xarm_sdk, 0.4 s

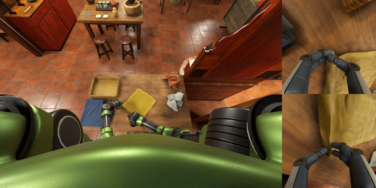R 250 29 832, 35 -27 -90, 71 -54 44, 10, tips 0 -13 143, 12 14 146, -12 14 145. L 395 220 832, 20 -15 -97, 74 -63 25, 0, tips 0 2 141, 12 0 141, -12 -12 146. Base. Head 0 66. Camera 91 1 1811, 41 0 -91, 0 -100 0
right.set_servo_cartesian([249.8, 28.6, 831.5, 153.8, -0.1, 52.8])
right.set_gripper_position(66)
right.move_thumb(0.0, -12.7, 142.7)
right.move_index(11.5, 14.1, 145.6)
right.move_middle(-11.5, 14.2, 145.3)
left.set_servo_cartesian([395.0, 220.0, 832.0, 165.8, -0.8, 49.9])
left.set_gripper_position(0)
left.move_thumb(0.0, 2.3, 140.9)
left.move_index(11.5, 0.4, 141.3)
left.move_middle(-11.5, -12.0, 146.4)
base.move(0.0, 0.0, 0.0)
head.move(0.0, 65.8)

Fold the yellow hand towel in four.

right.set_servo_cartesian([243.6, 32.0, 830.6, 157.1, -0.3, 53.1])
right.set_gripper_position(319)
right.move_thumb(0.0, -32.3, 145.1)
right.move_index(11.5, 31.8, 146.3)
right.move_middle(-11.5, 31.8, 146.1)
left.set_servo_cartesian([390.2, 224.8, 830.1, 167.5, -0.5, 50.0])
left.set_gripper_position(322)
left.move_thumb(0.0, 32.2, 145.5)
left.move_index(11.5, -30.5, 146.5)
left.move_middle(-11.5, -32.0, 146.3)
head.move(0.1, 65.8)
